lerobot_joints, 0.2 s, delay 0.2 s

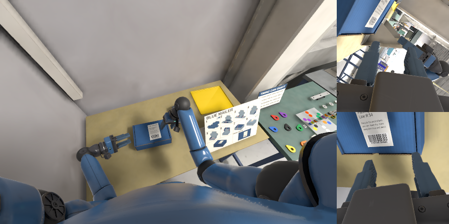R joints -15 10 106 21 -110 15, 466 -38 1056, -1 34 -94, 13 -93 -34, 56. L joints 35 -7 93 74 -99 14, 424 200 1032, 41 -88 -26, 41 -8 91, 40. Torso joints 845. Base. Head -6 56. Camera 100 -8 1759, 56 -6 -83, -10 -99 0
{"right_j1.pos": -14.7, "right_j2.pos": 10.1, "right_j3.pos": 106.2, "right_j4.pos": 20.7, "right_j5.pos": -110.1, "right_j6.pos": 15.1, "right_grip.pos": 60, "left_j1.pos": 35.4, "left_j2.pos": -6.6, "left_j3.pos": 93.5, "left_j4.pos": 74.3, "left_j5.pos": -99.2, "left_j6.pos": 13.9, "left_grip.pos": 43, "t1.pos": 845.0, "forward.pos": 0.0, "left.pos": 0.0, "turn_left.pos": 0.0, "pan.pos": -6.0, "tilt.pos": 56.0}

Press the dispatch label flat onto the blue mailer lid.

{"right_j1.pos": -10.0, "right_j2.pos": 10.3, "right_j3.pos": 108.9, "right_j4.pos": 21.5, "right_j5.pos": -114.0, "right_j6.pos": 11.8, "right_grip.pos": 63, "left_j1.pos": 35.5, "left_j2.pos": -6.6, "left_j3.pos": 93.4, "left_j4.pos": 74.3, "left_j5.pos": -99.2, "left_j6.pos": 13.8, "left_grip.pos": 43, "t1.pos": 845.0, "forward.pos": 0.2, "left.pos": 0.0, "turn_left.pos": 0.0, "pan.pos": -5.9, "tilt.pos": 56.0}
